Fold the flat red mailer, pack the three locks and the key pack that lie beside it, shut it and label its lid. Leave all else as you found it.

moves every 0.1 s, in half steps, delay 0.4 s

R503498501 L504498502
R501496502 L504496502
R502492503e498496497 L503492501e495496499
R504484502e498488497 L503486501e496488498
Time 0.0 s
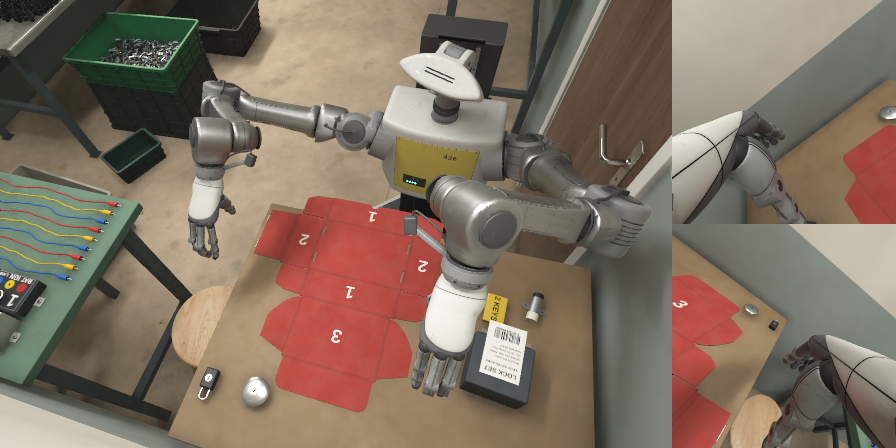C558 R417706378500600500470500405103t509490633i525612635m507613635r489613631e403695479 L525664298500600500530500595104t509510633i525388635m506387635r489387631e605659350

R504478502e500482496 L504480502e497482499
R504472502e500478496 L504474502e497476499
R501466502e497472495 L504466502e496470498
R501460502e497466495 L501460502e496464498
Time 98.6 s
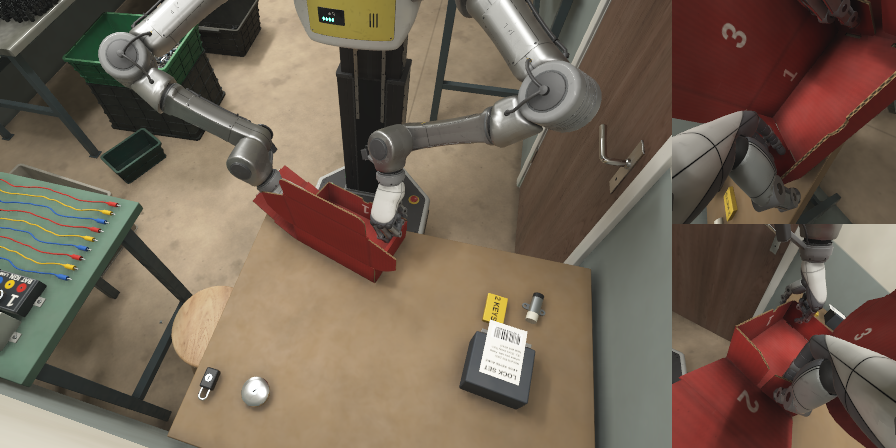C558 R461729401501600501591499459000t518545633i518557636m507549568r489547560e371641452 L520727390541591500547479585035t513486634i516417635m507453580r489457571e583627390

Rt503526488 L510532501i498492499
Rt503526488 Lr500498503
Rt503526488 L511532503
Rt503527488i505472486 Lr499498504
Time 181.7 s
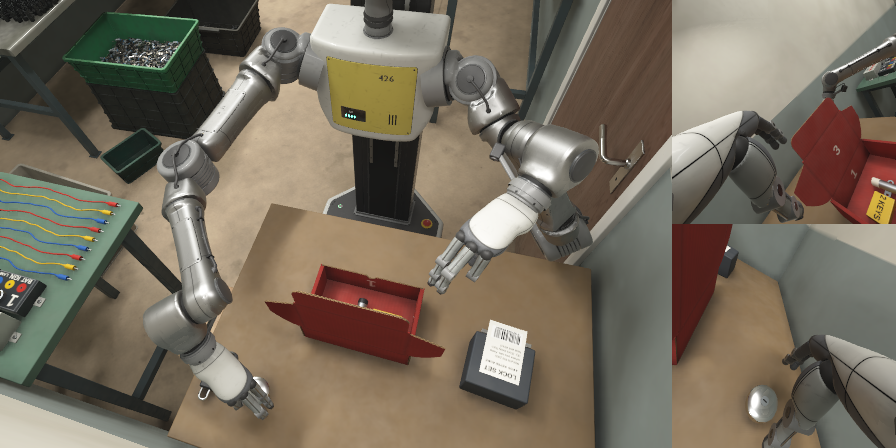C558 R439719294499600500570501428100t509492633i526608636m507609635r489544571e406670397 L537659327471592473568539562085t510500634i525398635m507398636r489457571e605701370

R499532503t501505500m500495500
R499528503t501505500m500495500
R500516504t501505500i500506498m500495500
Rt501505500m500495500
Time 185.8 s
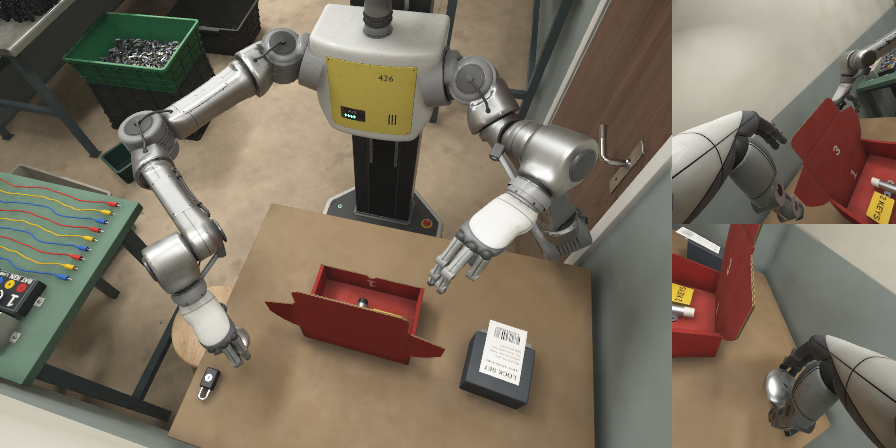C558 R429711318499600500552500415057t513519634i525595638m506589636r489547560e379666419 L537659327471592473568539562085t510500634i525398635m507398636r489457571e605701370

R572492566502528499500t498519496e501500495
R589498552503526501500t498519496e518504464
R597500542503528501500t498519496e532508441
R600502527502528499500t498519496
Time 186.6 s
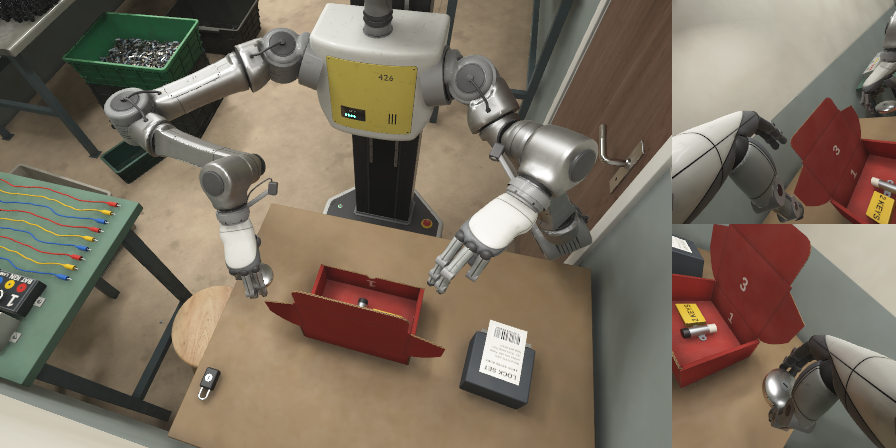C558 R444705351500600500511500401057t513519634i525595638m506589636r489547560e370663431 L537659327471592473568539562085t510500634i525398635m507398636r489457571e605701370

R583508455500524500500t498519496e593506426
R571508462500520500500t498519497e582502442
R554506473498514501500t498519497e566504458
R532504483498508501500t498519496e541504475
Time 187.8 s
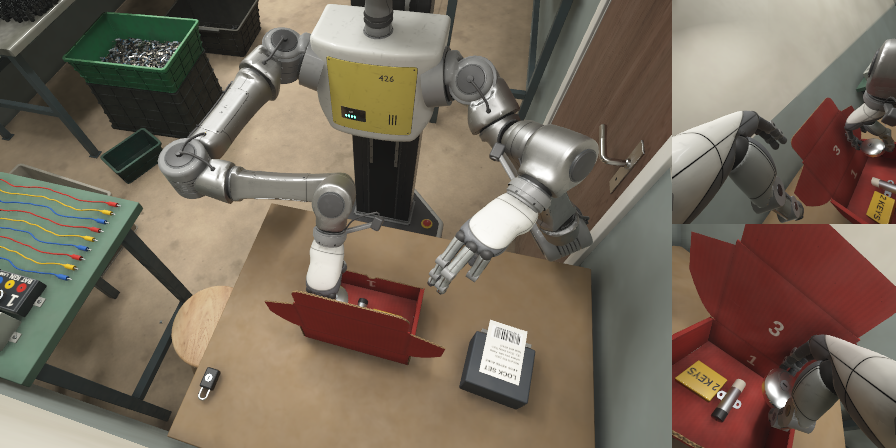C558 R483710338500600500472500404057t513519634i525595638m508589636r489547560e407668396 L537659327471592473568539562085t510500634i525398635m507398636r489457571e605701369

R499560503t498519496
R498562501t498519496
R499552503t498519496e499528505
R500540504t498519496
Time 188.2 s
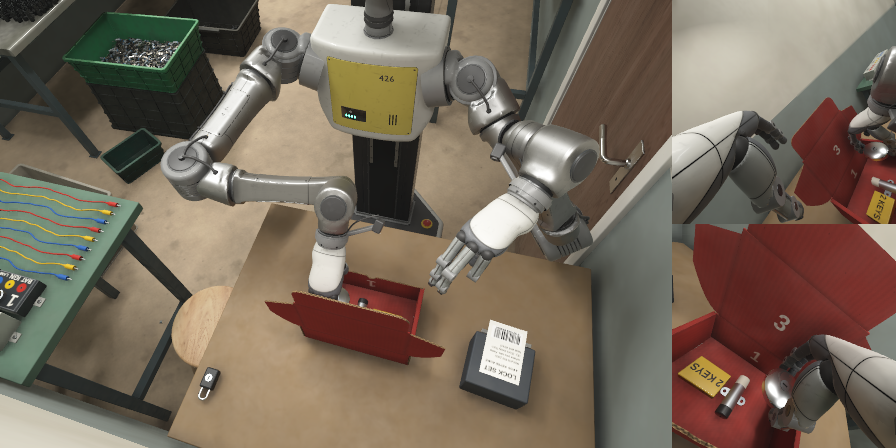C558 R483715338500600500473500404057t513519634i525595638m508589636r489547560e407671396 L538659327471592473568539562085t510500634i525398635m507398636r489457571e605701370

R498530504t498519496
R498526504t498519496
R499516503t498519496
R499506503t498519496
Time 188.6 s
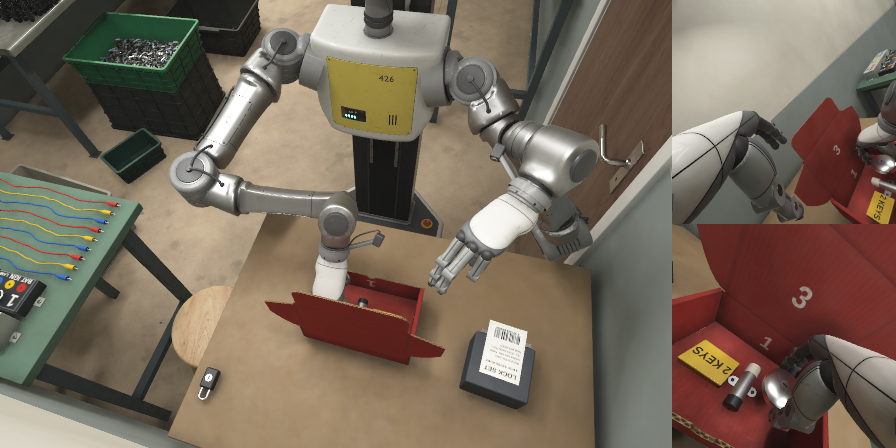C558 R484728338500600500473500404057t513519634i525595638m508589636r489547560e407679397 L538659327471592473568539562085t510500634i525398635m507398636r489457571e605701370

Rt498519496
Rt498519496
Rt498519496
Rt498519496
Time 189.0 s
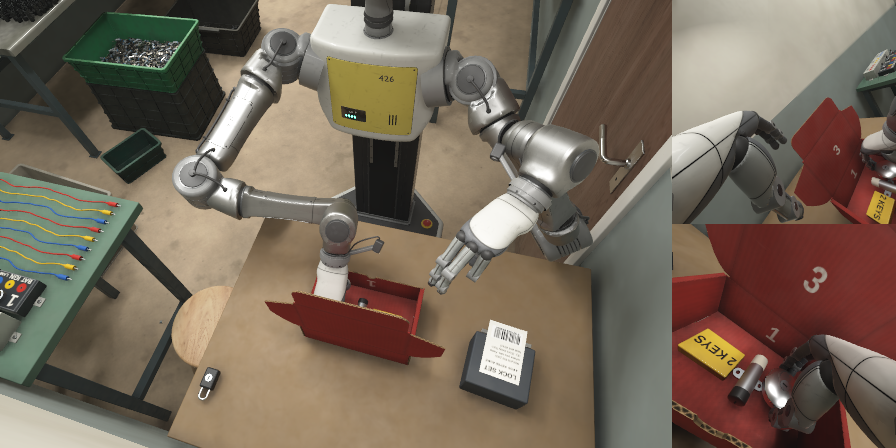C558 R483734338500600500473500404057t513519634i525595638m508589636r489547560e408683398 L538659327471592473568539562085t510500634i525398635m507398636r489457571e605701370

Rt498519496
R498496501t498519496
Rt498519496
Rt498519496
R498498501t498519496
Rt498519496
Rt499514498m499485497
Rt499505499m500495499
Rt500499500m500501500
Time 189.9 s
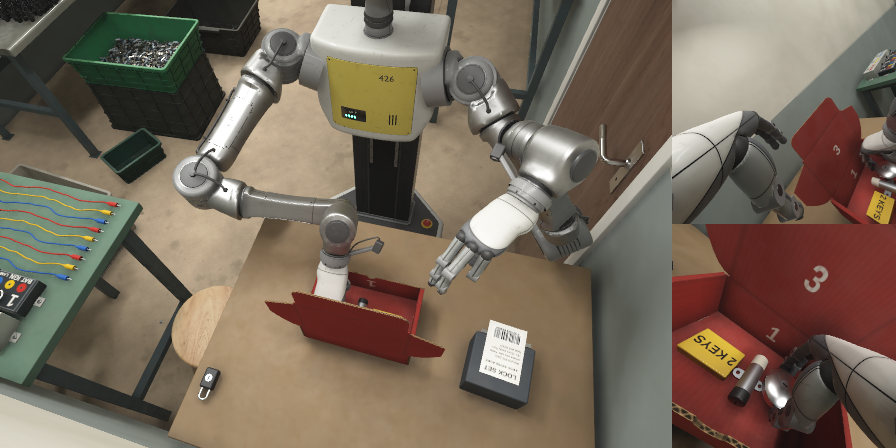C558 R483734338500600500473500404057t513519634i525595638m508589636r489547560e408683398 L538659327471592473568539562085t510500634i525398635m507398636r489457571e605701370

Ri500501500
Ri500502500m500501500
Rt500499500
Rt500497500i500503501m500503500
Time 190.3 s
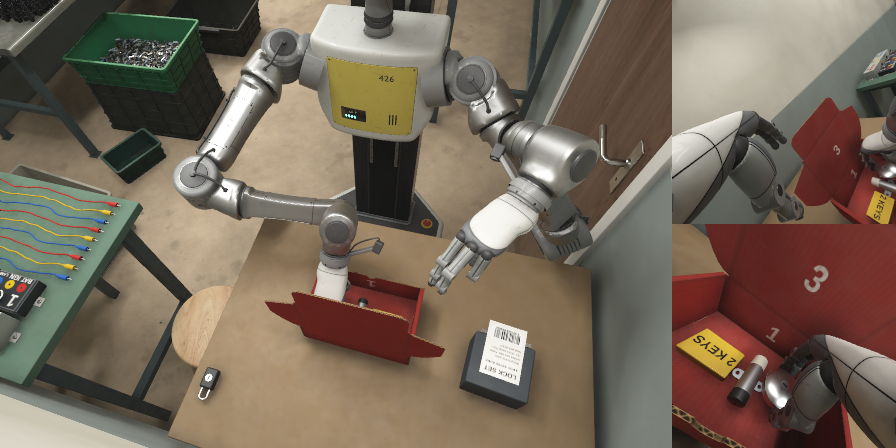C558 R483734338500600500473500404057t513518634i525595638m507590636r489547560e408683398 L538659327471592473568539562085t510500634i525398635m507398636r489457571e605701370

Rt499492500i500505500m500508500r500499503
Rt498489500i500510499m500507500r500497507
Rt498490500i500510498m499504500r500497507
Rm499501499r500498507
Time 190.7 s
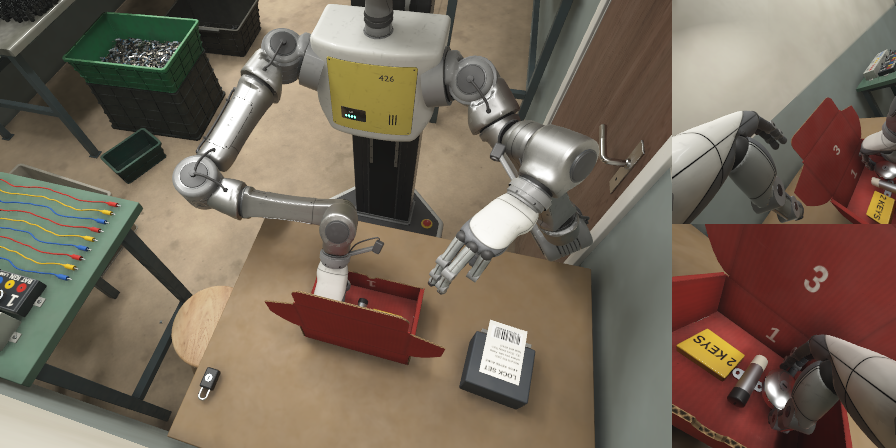C558 R483734338500600500473500404061t513517634i525597638m507592636r489547560e408683398 L538659327471592473568539562085t510500634i525398635m507398636r489457571e605701370

hold
Rr500500503
Ri500499500
R498494504r500500501
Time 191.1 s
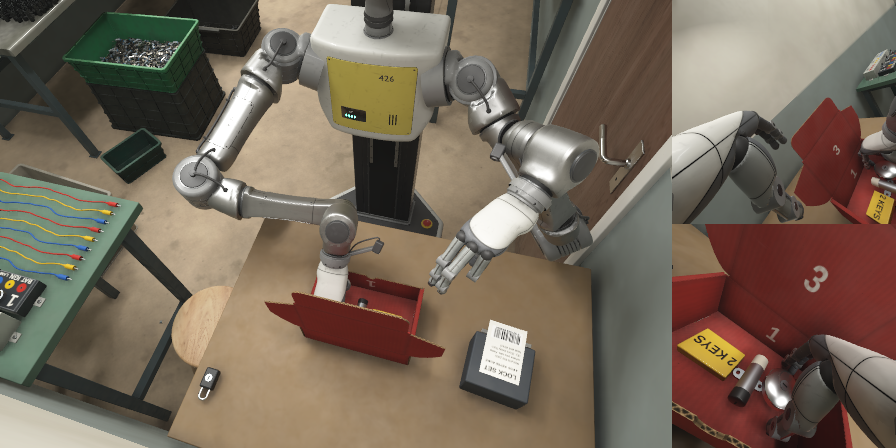C558 R483734338500600500473500404081t511506634i525608636m507598636r489544567e408683398 L538659327471592473568539562085t510500634i525398635m507398636r489457571e605701370

R498476504
R499456503i500498500
R501438502i500497499
R500426500i500497499e502456492
R498422504i500497499e499450494
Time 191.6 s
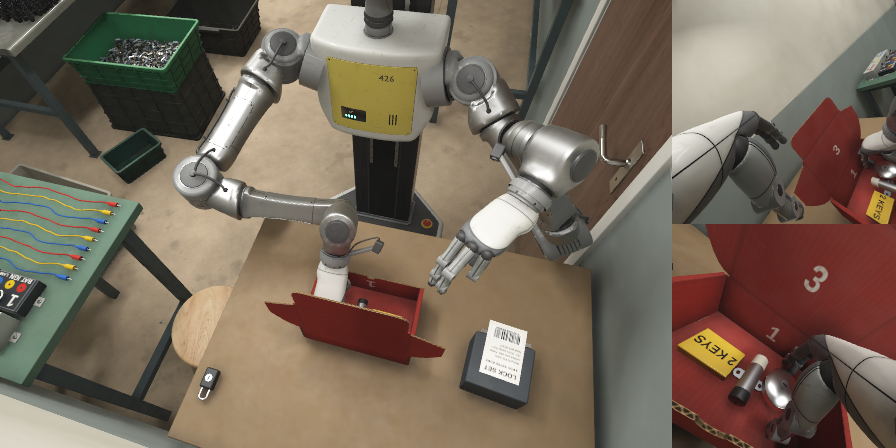C558 R483734338500600500473500404082t511504634i525608636m507598635r489544571e408683398 L538659327471592473568539562085t510500634i525398635m507398636r489457571e605701370

R491424508500496500500m500499500e487450501
R466440521499484503500i500497500
R440460536499472505500
R425476542496468505500i500497500
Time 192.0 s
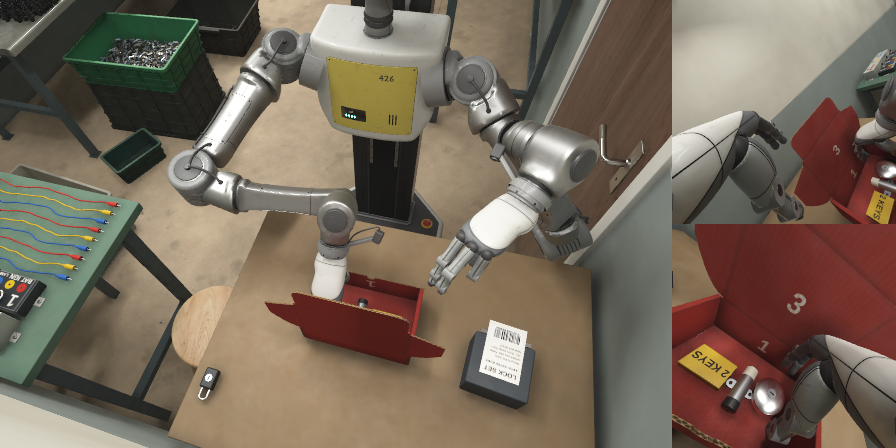C558 R483722338500600500473500404081t511504634i525605635m507598635r489544571e407676397 L538659327471592473568539562085t510500634i525398635m507398636r489457571e605701370

R422486544496466505500i500497500
R423490543499464505500i501497500
R423490539499464505500
R423490527499466505500e429480584
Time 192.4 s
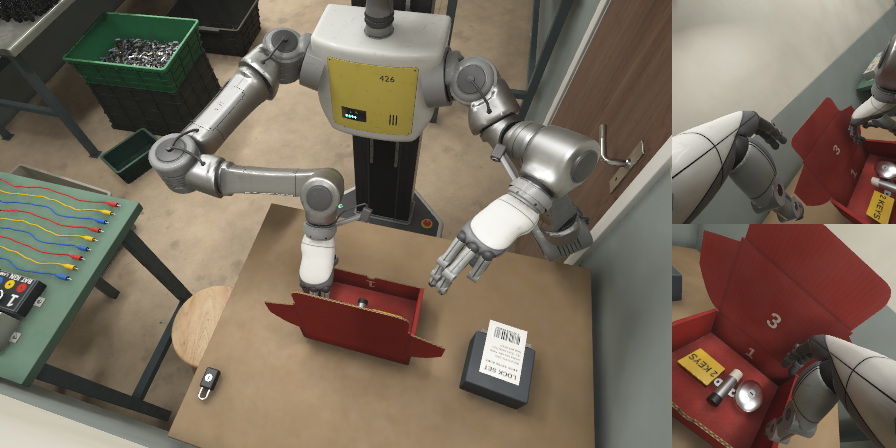C558 R477709342498600499484499401079t511504634i525602635m507597635r489544571e398667401 L538659327471592473568539562085t510500634i525398635m507398636r489457571e605701369

R422492514499466505500e439476581
R422494498497466507500e453480573
R421496484497466507500
R423498472498466504500
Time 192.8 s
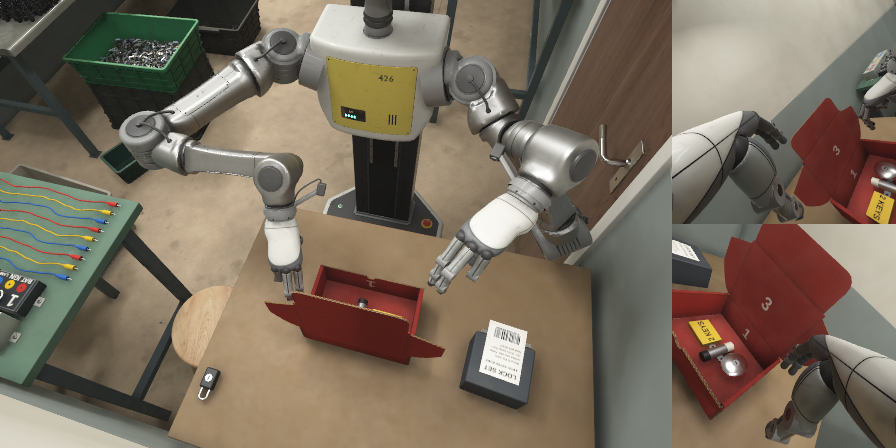C558 R459706350494600495511496401077t511504634i526598635m507597635r489544571e379665418 L537659327471592473568539562085t510500634i525398635m507398636r489457571e605701370

R423498465498464504500
R427500460497464507500
R432502457495466508500
R443506448494466506500
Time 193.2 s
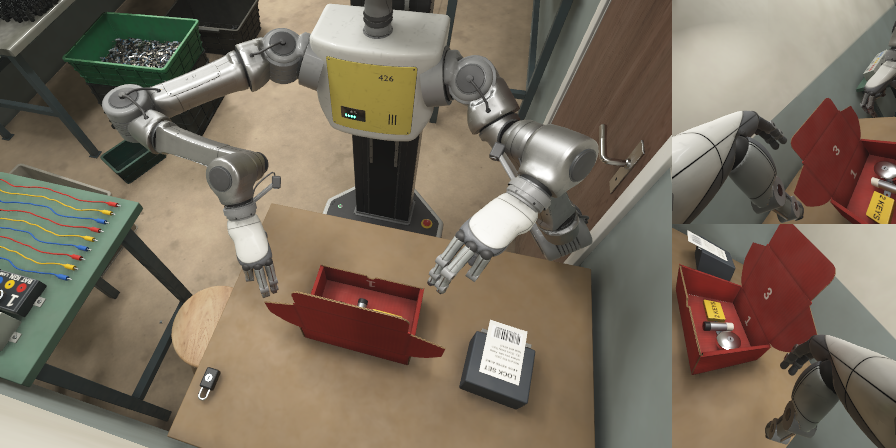C558 R442705350491599491537495407077t511504634i526598635m507597635r489544571e368660434 L537659327471592473568539562085t510500634i525398635m507398636r489457571e605701370

R452512440497464507500
R464518433497464507500
R475522427497466507500
R480522423495466508500
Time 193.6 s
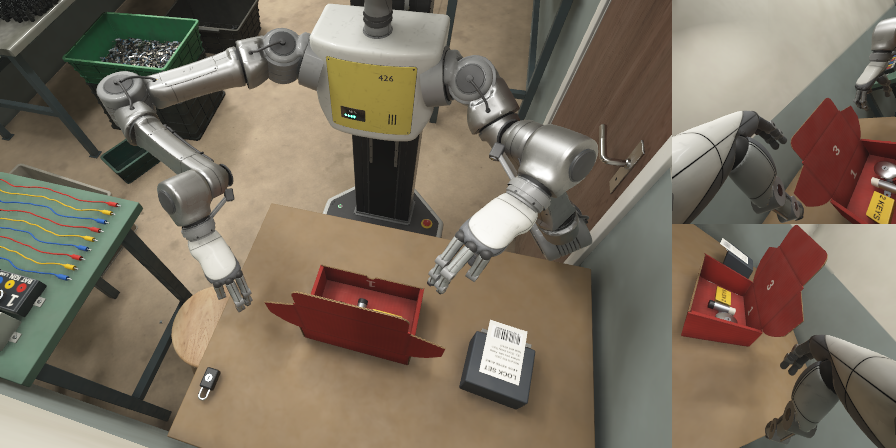C558 R426706341490599487560495420077t511504634i526598635m507597635r489544571e365657440 L537659327471592473568539562085t510500634i525398635m507398636r489457571e605701370

R480524423495464508500
R480524423495466508500
R482522427495468508500
R484518442497472507500
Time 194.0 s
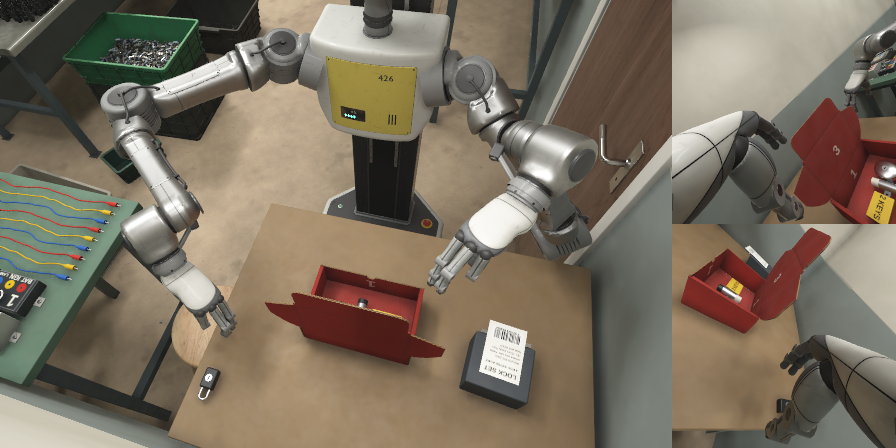C558 R418710325491598482579496439077t511504634i526598635m507597635r489544571e371660430 L537659327471592473568539562085t510500634i525398635m507398636r489457571e605701370

R489514458497480507500
R495506480498490504500
R496500498
hold
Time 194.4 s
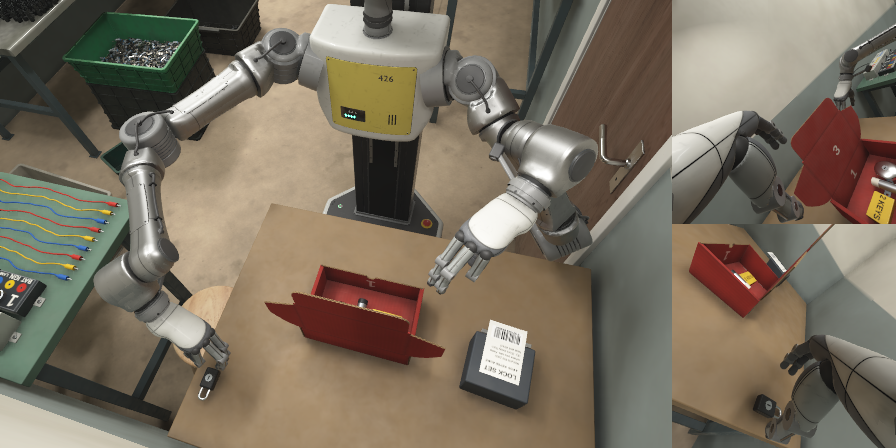C558 R414715308492597477592498462077t511504634i526598635m507597635r489544571e384666413 L537659327471592473568539562085t510500634i525398635m507398636r489457571e605701370

hold
R498516504498500501500t500501500i500497500m500498500e508504490
R498534504498498501500t501504500i500494500m500495500
R498542504i500493500m500495500
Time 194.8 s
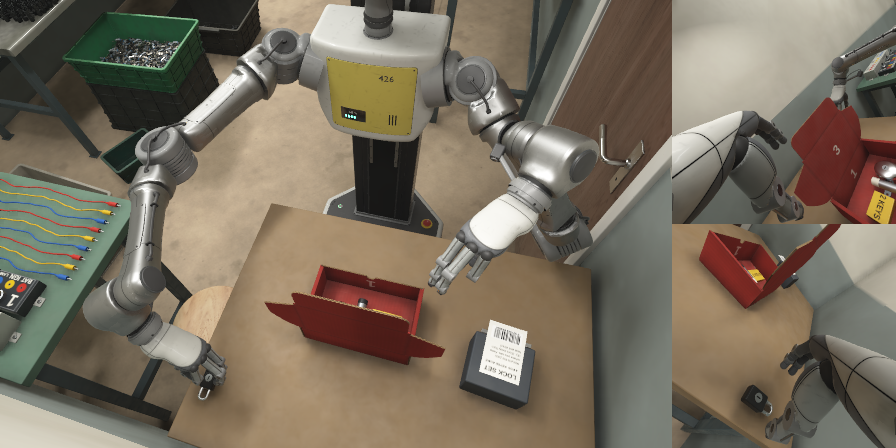C558 R412718302493597476596500471077t511504634i526598635m507597635r489544571e393667405 L538659327471592473568539562085t510500634i525398635m507398636r489457571e605701370

R498544504500498500500t501504500i500494500m500495500
R498540504t501504500i500494500m500495500
R499536505t501504500i500494500m500495500
R500532504t501504500i500494500m500495500
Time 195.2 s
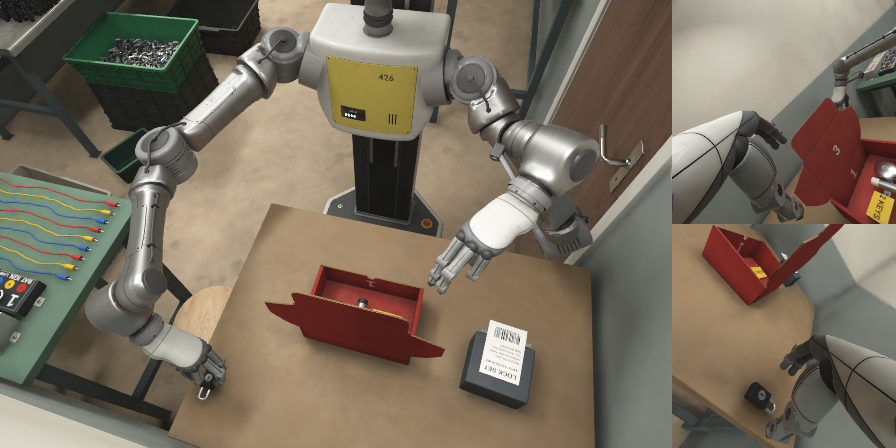C558 R412721302492597475596500472074t511505634i526595635m507595635r489544571e393668405 L538659327471592473568539562085t510500634i525398635m507398636r489457571e605701370

R500528504t501505500i500495500m500495500
R500516504t501505500i500495500m500495500
Rt501505500i500496500m500495500
Rt501504500i500496500m500495500
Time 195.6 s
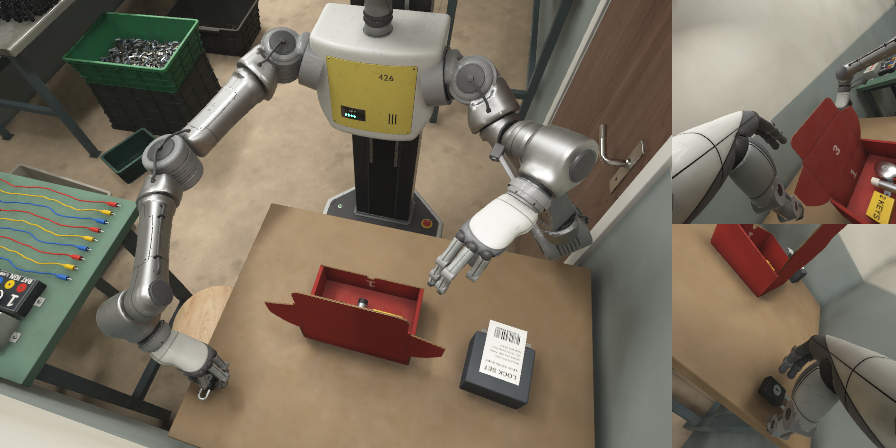C558 R411731302493597475596500473061t512510634i526587635m506589635r489544571e394673405 L537659327471592473568539562085t510500634i525398635m507398636r489457571e605701370

Rt501504500i500496500m500495500
Rt501504500i500496500m500495500
Rt501504500i500496500m500495500
Rt501504500i500496500m500495500
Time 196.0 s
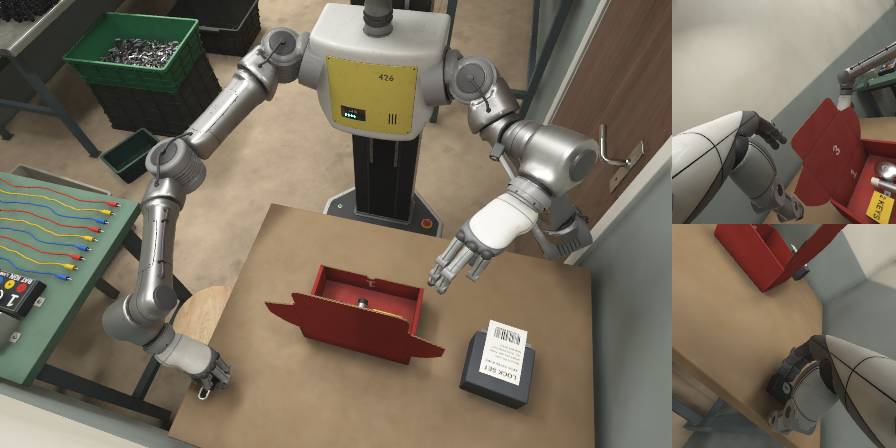C558 R411735302493597475596500473050t513516634i526582635m506583635r489544571e395676405 L537659327471592473568539562085t510500634i525398635m507398636r489457571e605701370

Rt501504500i500496500m500495500
Rt501504500i500496500m500495500
Rt501504500i500496500m500495500
Rt501504500i500496500m500495500
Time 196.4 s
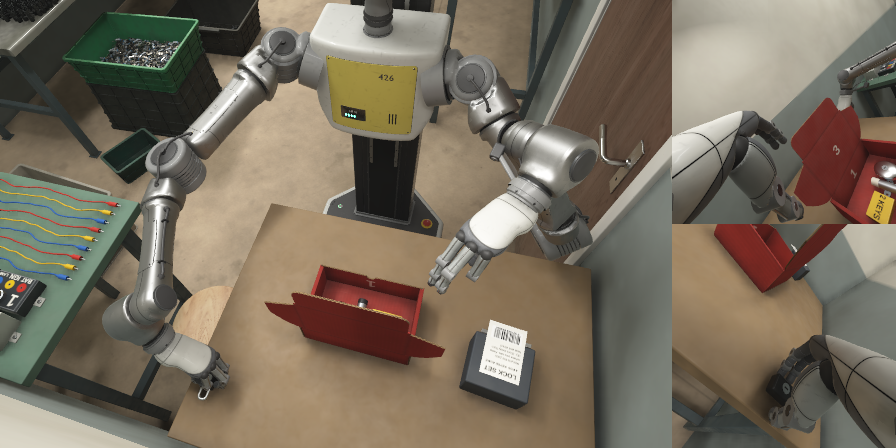C558 R411735302493597475596500473040t514520634i526578635m506577635r489544571e395676405 L537659327471592473568539562085t510500634i525398635m507398636r489457571e605701370

Rt501504500i500496500m500495500
Rt500499500i500496500m501500500
Ri500495500
Rt500506499i499499499m500496498
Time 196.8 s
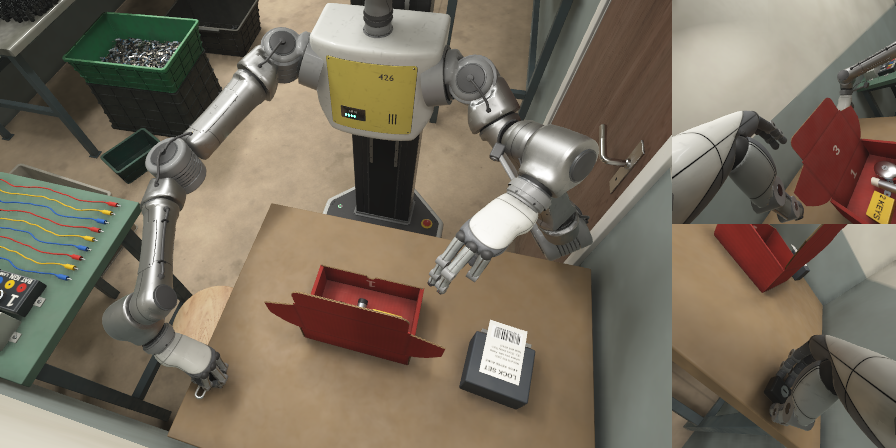C558 R411735302493597475596500473031t514525634i526573635m506571635r489544571e395676405 L537659327471592473568539562085t510500634i525398635m507398636r489457571e605701370

Rt501515497i499496498m499492497r500500497
Rt502522495i499494498m499490497
Rt502521494i499492498m499490496r500500497
Rt502520495r500500497
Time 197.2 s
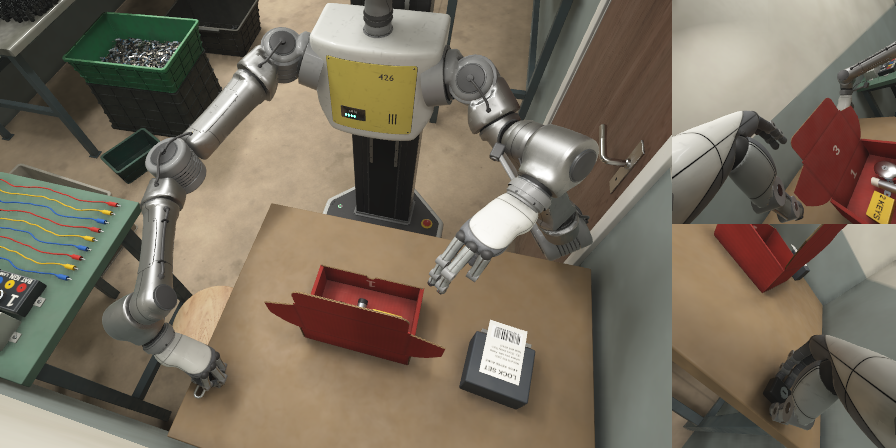C558 R411734302493597475596500473029t514525634i526570635m507570636r489544571e395676405 L537659327471592473568539562085t510500634i525398635m507398636r489457571e605701370

Rt501519495r500500497
Rt501519495m500489496r500500497
Rt501519495r500501497
Rt501519495r500501497
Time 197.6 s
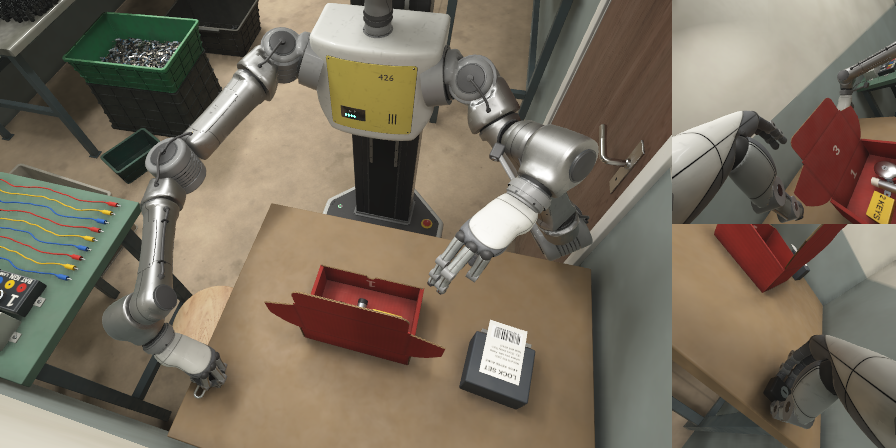C558 R411735302493597475596500473025t515528634i526570635m507568635r489544568e395676405 L537659327471592473568539562085t510500634i525398635m507398636r489457571e605701370

Rt501519495r500501497
Rt501519495i499492498r500501497
R502498503t501519495
Rt501519495r500501499
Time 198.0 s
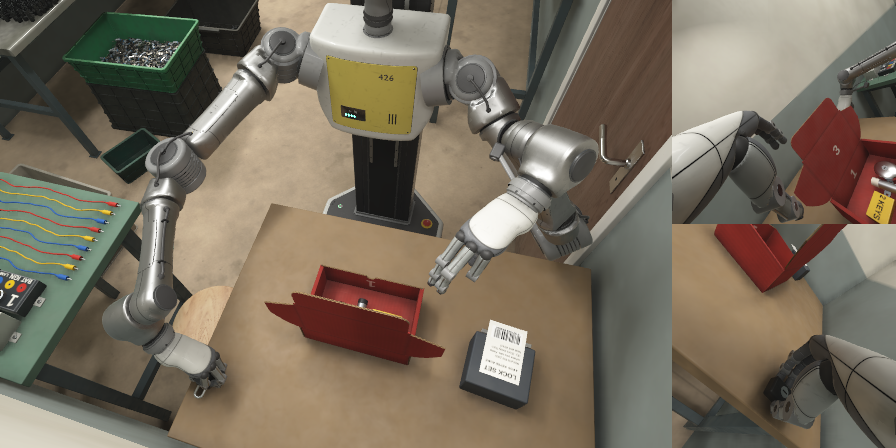C558 R411735302493597475596500473025t515528634i525570635m507568635r489544565e395676405 L537659327471592473568539562085t510500634i525398635m507398636r489457571e605701370

Rt501520495r500501499
Rt501520495
Rt501520495
Rt501520495
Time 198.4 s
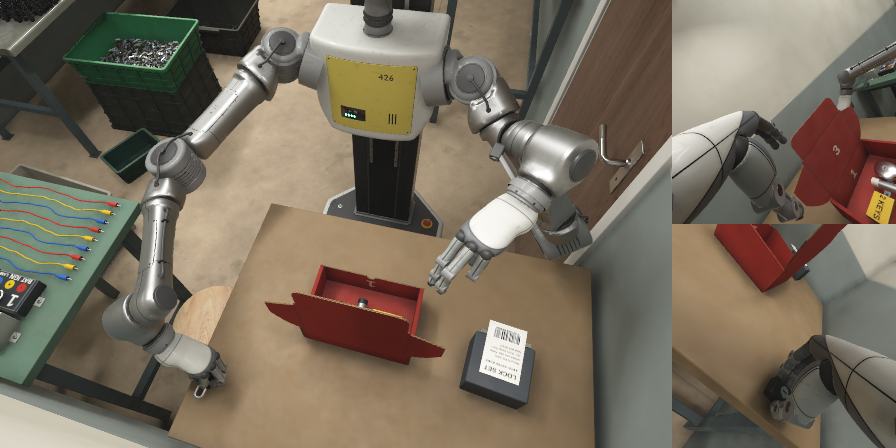C558 R411735302493597475596500473025t515528634i526570635m507568635r489545561e395676405 L537659327471592473568539562085t510500634i525398635m507398636r489457571e605701370

R502490503t500520495
R502472503t500519495
R500448504t500519495
R501428506t500519495e496460498
R511424522500506500500t500519495
R524430551502514499500t500519495
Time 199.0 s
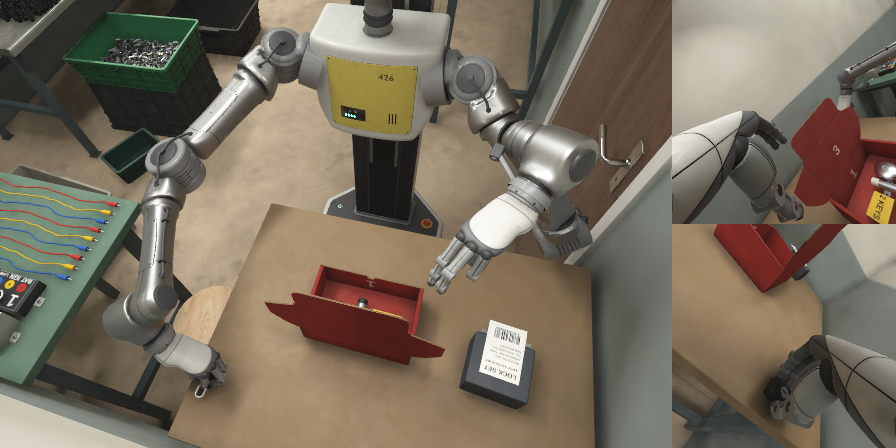C558 R411734302493597475596500473025t515528634i526570635m507568636r489546560e395675405 L537659327471592473568539562085t510500634i525398635m507398636r489457571e605701370

R535446577501522497500t500519495
R541464592501526497500t500519495
R547474598502528496500t500519495e440468575
R549476597502528496500t500519495e454462567
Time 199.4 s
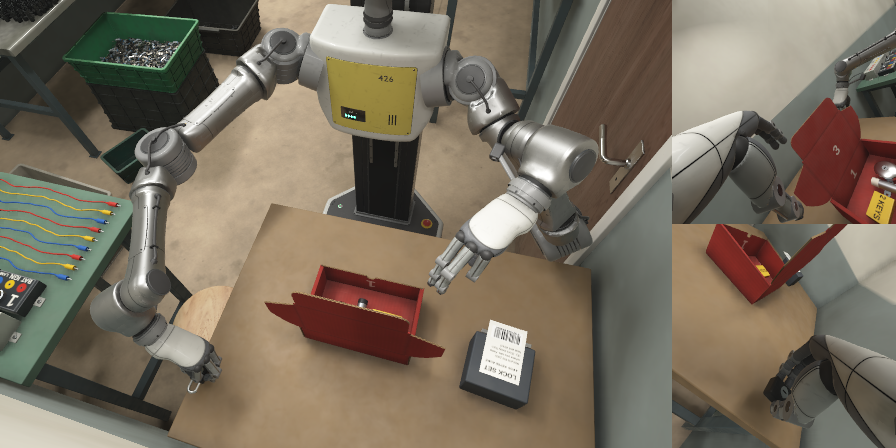C558 R412721303492597475596501471025t515528634i526570635m507568636r489546560e390668408 L537659327471592473568539562085t510500634i525398635m507398636r489457571e605701370

R549476597501528495500t500519495
R549480597504528495500t500519495
R559476586504530495500t500519495
R575482571502532496500t500519495
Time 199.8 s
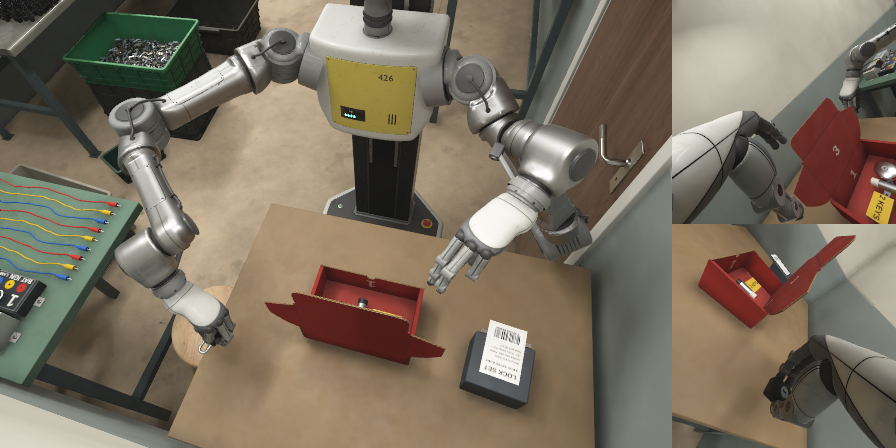C558 R420712322488597478588500453025t515528634i526570635m507568636r489546560e374661425 L537659327471592473568539562085t510500634i525398635m507398636r489457571e605701370

R589488544502532496500t500519495
R601496509502532496500t499519495
R606502486502530496500t499519495
R608504477502530496500t499519495
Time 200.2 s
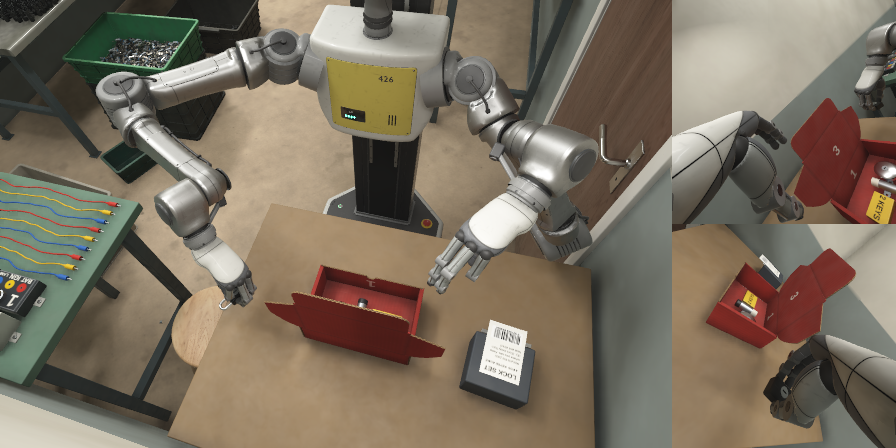C558 R432707342486597482576499435025t515528634i526570635m507568636r489546560e367655438 L537659327471592473568539562085t510500634i525398635m507398636r489457571e605701369

R608502477501530497500t499519495
R606502479501528497500t499519495
R605504477501528497500t499519495e594510411
R605504477502528499500t499519495
